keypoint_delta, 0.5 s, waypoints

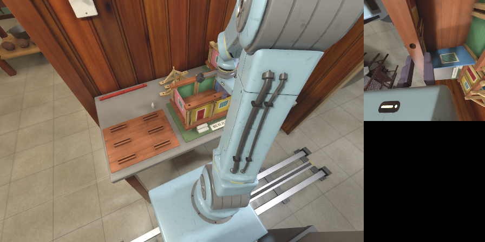R 152 451 463, 0 100 -1, -42 1 91, 21. Base. Camera 611, 0 81 58, 100 0 0

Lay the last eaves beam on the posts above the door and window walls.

R500521500491500518509499481 B500500500
